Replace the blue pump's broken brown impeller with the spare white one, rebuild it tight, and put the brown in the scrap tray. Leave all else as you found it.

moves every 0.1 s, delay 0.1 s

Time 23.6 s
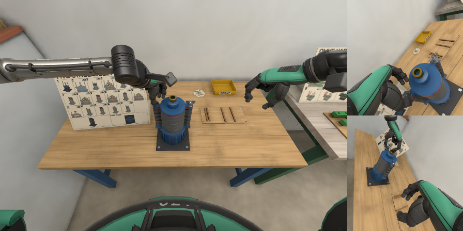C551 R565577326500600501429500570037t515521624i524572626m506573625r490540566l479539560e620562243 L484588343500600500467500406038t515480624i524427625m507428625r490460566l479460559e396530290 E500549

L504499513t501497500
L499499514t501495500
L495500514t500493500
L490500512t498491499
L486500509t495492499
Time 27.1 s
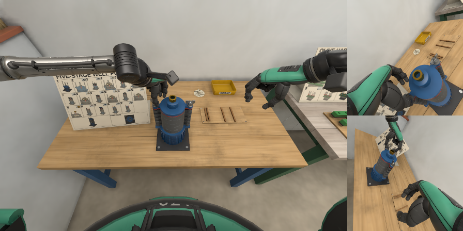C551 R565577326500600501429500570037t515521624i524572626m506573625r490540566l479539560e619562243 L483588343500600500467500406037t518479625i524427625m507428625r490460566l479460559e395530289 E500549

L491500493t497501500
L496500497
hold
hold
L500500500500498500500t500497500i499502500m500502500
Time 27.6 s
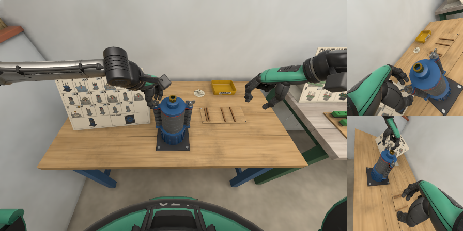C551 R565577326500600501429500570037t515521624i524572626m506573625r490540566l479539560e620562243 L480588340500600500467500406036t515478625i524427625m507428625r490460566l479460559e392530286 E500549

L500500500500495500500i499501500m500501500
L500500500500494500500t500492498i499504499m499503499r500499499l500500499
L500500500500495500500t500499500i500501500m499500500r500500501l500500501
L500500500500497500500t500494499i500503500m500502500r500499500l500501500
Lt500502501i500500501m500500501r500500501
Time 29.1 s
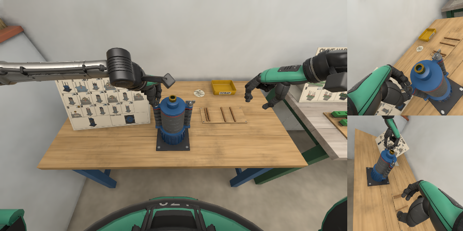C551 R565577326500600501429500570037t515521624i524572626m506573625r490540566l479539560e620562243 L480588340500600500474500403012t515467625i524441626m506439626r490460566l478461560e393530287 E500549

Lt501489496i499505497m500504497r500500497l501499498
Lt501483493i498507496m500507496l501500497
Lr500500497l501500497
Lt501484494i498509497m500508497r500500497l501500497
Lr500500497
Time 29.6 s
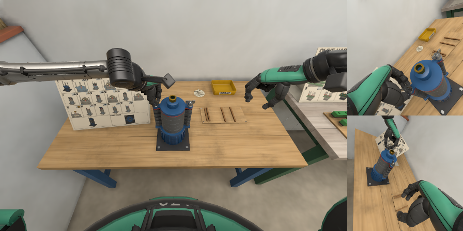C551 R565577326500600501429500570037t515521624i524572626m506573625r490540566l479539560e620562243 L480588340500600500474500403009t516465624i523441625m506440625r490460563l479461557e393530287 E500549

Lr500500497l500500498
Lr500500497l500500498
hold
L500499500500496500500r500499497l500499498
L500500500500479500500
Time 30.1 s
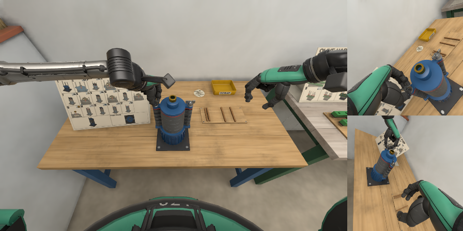C551 R565577326500600501429500570037t515521624i524572626m506573625r490540566l479539560e620562243 L480588340500600500475500403009t516465624i523441625m507440625r490460559l479461553e393530287 E500549

L500500500500459501500e529498523
L500499501500448501500m499509496r499499499l500499499
L500498501500446501500e544500528
L499498501500446501500e546501525
L498498500500449501500t504484495i499507498r500498499l500499499e544489520
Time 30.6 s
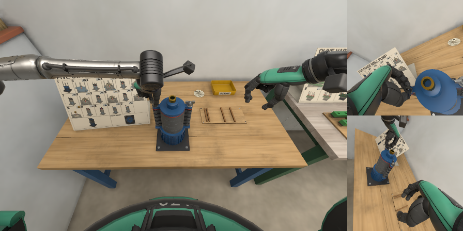C551 R565577326500600501429500570037t515521624i524572626m506573625r490540566l479539560e619562243 L480589340501600500547500412009t514465624i523442625m506440625r490459557l478459552e406531297 E500549

L499497500500467501500e529483511
L499496500500486501500
hold
hold
hold
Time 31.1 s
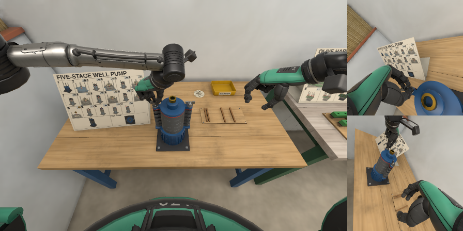C551 R565578327500600501429500570037t515521624i524572626m506573625r490540566l479539560e619563243 L480588341500600500578500437009t516465624i524442625m506441625r490457556l478458551e418527303 E500549

hold
L499498500e502493500
L499496500e500489499
L500492500e500490499
L499486500500501500500i498508497m500507497e498490498
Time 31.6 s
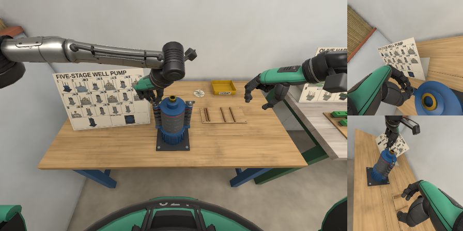C551 R565577326500600500429500570037t515521624i524572626m506573625r490540566l479539560e619562243 L480586340500600500578500437009t516465624i524442625m506441625r490457556l478458551e419525302 E500549

L494483498500505500500
R499499500 L486482495500510500500
R495500500500501500500 L471487490500519500500
R489501501500504500500 L458495485500528500500
R474501505500509500500 L452506483499535499500
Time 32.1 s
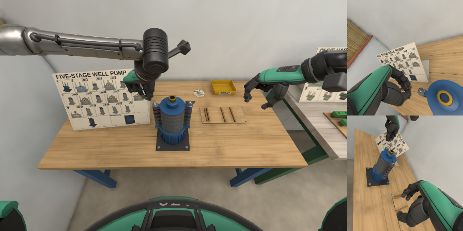C551 R564577326500600500430500571037t515521624i524572626m506573625r490540566l479539560e619562243 L471579338500600500564501423009t516465624i524442625m506441625r490457556l478458551e409520298 E500549

R460502508500514500500e493503525 L455516483499538499500e433512441
R449504511500518500500e483514538 L468531487500540500500e447519444
R443504513500521500500e470524548 L482544493500540500500e464523454
R441503517500522501500e459526555 L493556497500540499500e477524467
R441501519501522501500 L497561500500540499500e486519478
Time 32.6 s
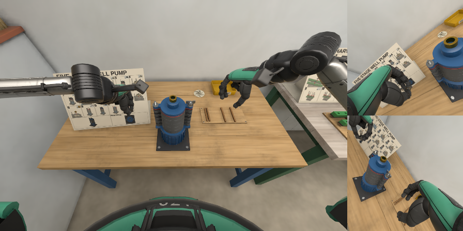C551 R542579332500600499452501588037t515521624i524573626m506573625r490540566l479539560e613567259 L455594332499600500501500400009t516465624i524442625m506441625r490457556l478458551e381527273 E500549

R443501520501521500500 L499564499500540499500
R447500519501520500500 L499563499500540499500
R460500514501515500500 L498561499500538499500
R474501509501510500500 L498559500500536499500e510512517
R489500504 L500554500500529499500e513514520
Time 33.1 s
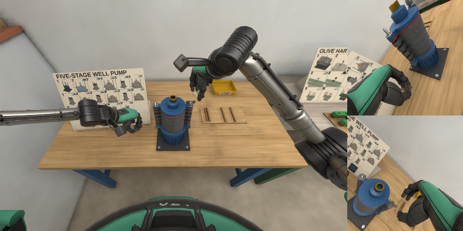C551 R516579340500600500484500599037t515521624i524573626m506573625r490540566l479539560e587574284 L455628331499600499432499426009t516465624i524442625m506441625r490457556l478458551e380536271 E500549

R497500501500502500500 L500548501501522499500e514518519
L500539501501513499500e511520512
L500532500e508519507
L500521500e505516502
L500515500e503511501
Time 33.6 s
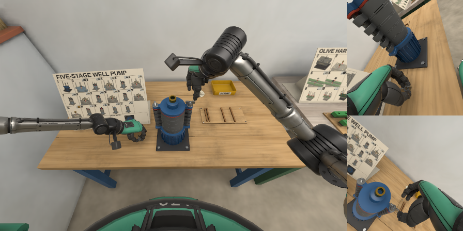C551 R515579341500600500486500599037t515521624i524573626m506573625r490540566l479539560e585574285 L455647331500600500418500442009t516465624i524442625m506441625r490457556l478458551e385545277 E500549

R500500500 Le501507499
L500502500
hold
hold
L500500500
L500502500
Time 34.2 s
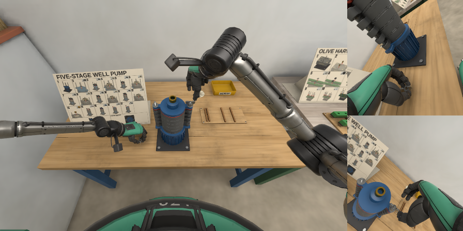C551 R515580341500600500486500599037t515521624i524573626m506573625r490540566l479539560e585574285 L454649332500600500418500442009t516465624i524442625m506441625r490457556l478458551e385547276 E500549

L500504500
L500506500
L500506500
L500506500
L500506500
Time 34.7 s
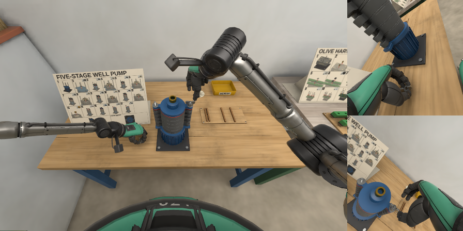C551 R515580341500600500486500599037t515521624i524573626m506573625r490540566l479539560e585574285 L454651332500600500418500442009t516465624i524442625m506441625r490457556l478458551e386548277 E500549

L500506500
L500500500
hold
hold
hold
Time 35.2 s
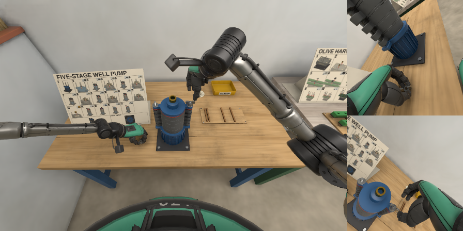C551 R515580341500600500486500599037t515521624i524573626m506573625r490540566l479539560e585574285 L454652332500600500418500442009t515465624i524442625m506441625r490457556l478458551e386549278 E500549

hold
hold
Lt502485495m499506497
Lt501493498i499503499m500503499
Lt500501500i500499500m501500500
Li500499500m501499500
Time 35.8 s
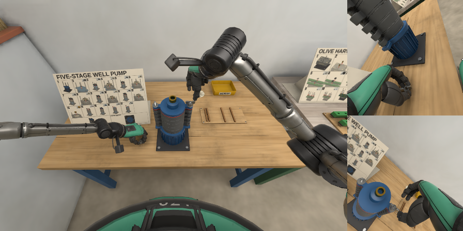C551 R515580341500600500486500599037t515521624i524573626m506573625r490540566l479539560e585574285 L454652332500600500418500442009t515465624i524442625m506440625r490457556l478458551e386549277 E500549

Lt500502500i500498500m500498500
Lt500502500i500498500m500498500
Lt500504500i500496500m500496500
Lt500507500i500492500m500493500r500502504l500502504
Lt500507500i500492500m500494500r500501503l500501503
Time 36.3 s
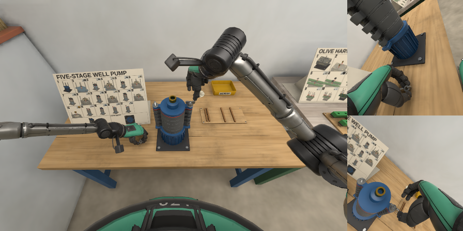C551 R515580341500600500486500599037t515521624i524573626m506573625r490540566l479539560e585574285 L454652332500600500418500442017t515469624i524438625m507436625r490457556l478458551e386549277 E500549

Lt500507500i500493500m500497500r500502507l501502506
Lr500500504l501500503
Li499497500r500502505l501501505
Lt500496500i500501500m500501500r500501504
Lt501488498i499505499m499504499r500500501l500500501
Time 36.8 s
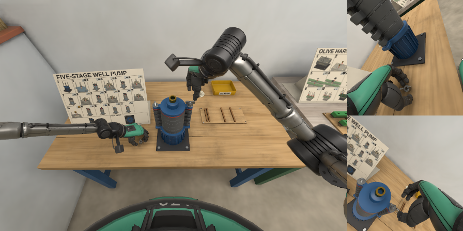C551 R515580341500600500486500599037t515521624i524573626m506573625r490540566l479539560e585574285 L454652332500600500418500442030t515476624i524430625m507432625r490459563l479460557e386549277 E500549

Lt501482496i499509498m499507498r500500497l500500497
Lt501484496i499508499m500507498r500500497l501500497
Lt499507502i501499501m500497501r500500502l500500501
Rt500502500i500498500m500499500 Lt499512503i501496502r500500502l500501502
R498503498t500503500 Lt499513503i501496501m500495502r500500502l500500502
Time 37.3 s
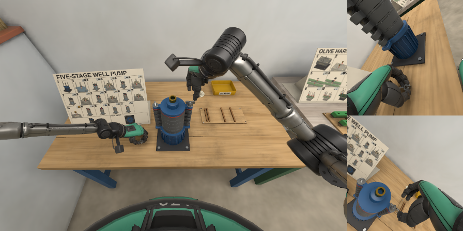C551 R515580341500600500486500599037t515521624i524573626m506573625r490540566l479539560e585574285 L454652332500600500418500442012t516464622i523436625m506437624r490460563l479461557e386549277 E500549

R496507496t501508499i500496499m500497499r500500499l500500499 Lt500506501m500498501r500500501l500500501
R495514495t500503500i500497500m500497500r499500500l499500500 Lt500503500
R495520496t500504499m500498499r500500499l500500499 Lr500500501
R497521497t500498500i500501500m500500501r500500501l500500501 Li500501500m500501500
R499518499i500499500m500499500l501500500 Lt500500501
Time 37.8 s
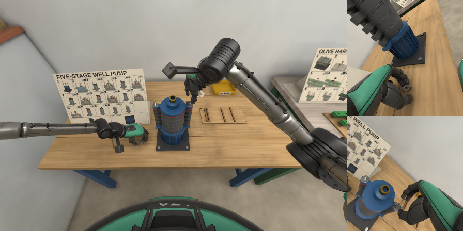C551 R513585339500600500486500599027t515527624i524569625m506569625r490540566l478539559e585577283 L454652332500600500418500442028t515475624i524432626m506433626r490460566l478461559e386549277 E500549

R500511500t500498501 Lt500499500
Ri500499500 Lt500498500
hold
Rt500502500i500499500
Rt500506500i500495500m500496500
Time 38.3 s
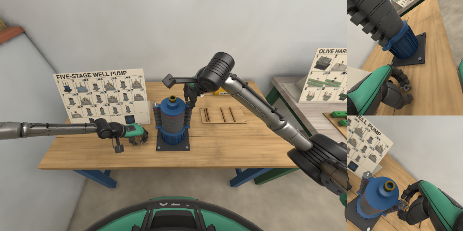C551 R513590339500600500486500599028t515525625i524568625m506569625r490540566l479539560e586578281 L454652332500600500418500442026t515474625i524433626m506433626r490460566l478461559e386549278 E500549

Lt500498500
Rt500506500i500495500m500496500
Rt500505500i500495500m500496500 Lt500498499m501499499
Rt500505500i500495500m500496500
Rt500505500i500495500m500496500 Lt500498499
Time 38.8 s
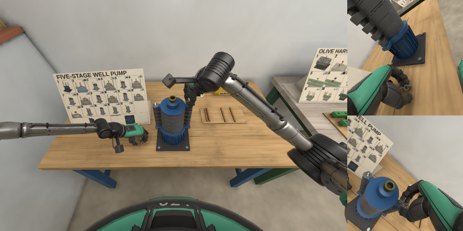C551 R513590339500600500486500599014t515533625i524561625m506563625r490540566l479539560e586578281 L454652332500600500418500442025t515473624i524433626m507433625r490460566l478461559e386549278 E500549

Rt500500499i500494500m500495500 Lt500500501m500500501
Rt500504498i500498499m500499499 Lt500501501
Rt501511496i499496498m500497498r500500498l500500499 Lt500501500
Rt501518495i498494497m500495497r500500497l500500497
Lt500501500m499500500
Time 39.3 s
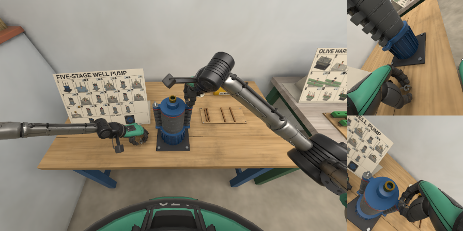C551 R513590339500600500486500599010t516534624i524558625m506561625r490540565l479539559e586578280 L454652332500600500418500442025t515473624i524434626m507433626r490460566l478461559e386549277 E500549

Rt501515495r500500497l501500497
Ri499492497m500494497r500500497
Rm500493497l501501498 L500500500
Rt501515494r500500497l500500498
Rt500516494l500500498
Rr500501497l500500498 Lm500501500
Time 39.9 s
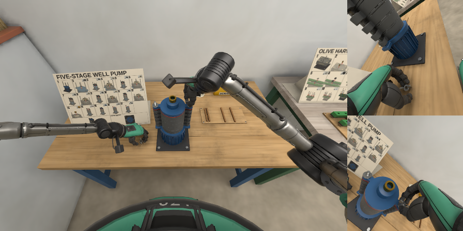C551 R513590339500600500486500599009t516535624i524558625m506561625r490540560l479540554e586578280 L454652332500600500418500442025t515473624i524433626m506433625r490460566l478461559e386549277 E500549

Rt500517494i498492497l500501498
Rr500501498
R500499501r500501498l500501499
Lm500499500
hold
Rr499501499l500501499
hold
R500498501500493500500 L500498500
R500499501500470500500 L500494500t500501500
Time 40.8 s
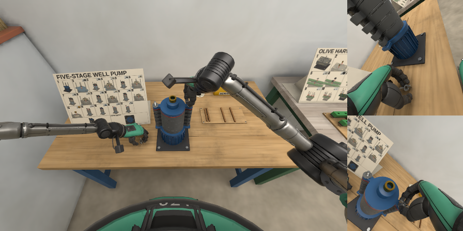C551 R513590339500600500485500599009t516535624i524558625m506561625r490542556l478542551e586578281 L454652332500600500418500442025t515473624i524433626m506433625r490460566l478461559e386549278 E500549

R500499501500449500500 L500486500
R501499501500438500500 L500475500
R501498502500443501500 L498464501
R500498502500465502500 L494454501500499500500t500499500
L489447498500498500500t500503500i500496500m500497500
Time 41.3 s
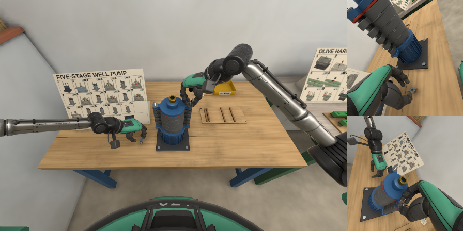C551 R513590339501600500416501555009t516535624i524557625m506560624r490542556l478542551e594573279 L454640332500600500418500442026t515474624i524433626m506433625r490460566l478461559e382545274 E500549

L483442496500497500500t500509500i500490500m500491500
L478439495499496500500t500514500i500486500m500486500
L475438494499495500500t500514500i500486500m500486500
L473438494499495500500t500510500
L473438494499495500500
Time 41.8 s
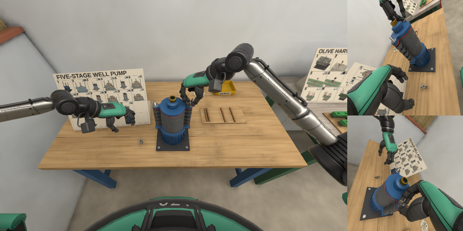C551 R513590339500600500414500551009t516535624i524557625m506560624r490542556l478542551e595573279 L443607329500600501423501436058t515489625i524417626m506417625r490460566l478461559e372535252 E500549

L473438495499495500500
L474440495499495500500
L476446495499495500500
L482460496
L488475498499498500500
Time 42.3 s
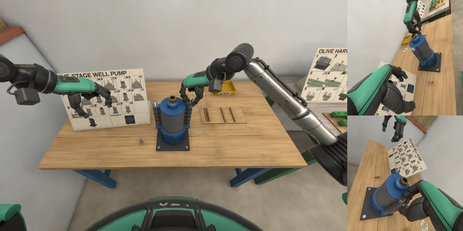C551 R513590339500600500414500551009t516535624i524557625m506560624r490542556l478542551e595573279 L431580326500600501429501430061t515491625i524415626m506416625r490460566l478461559e369533239 E500549

L494488500
hold
Rt498518494i498494498r500501500
hold
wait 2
L499501501
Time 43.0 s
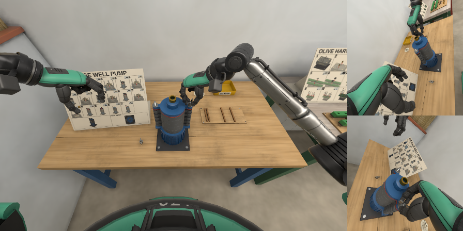C551 R513590339500600500414500551009t516534625i523557625m506560624r490543556l478542551e595573279 L429576325500600500429501429061t515491625i524415626m506416625r490460566l478461559e369533237 E500549

L499501502
hold
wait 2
R500500500500500500500
hold
hold
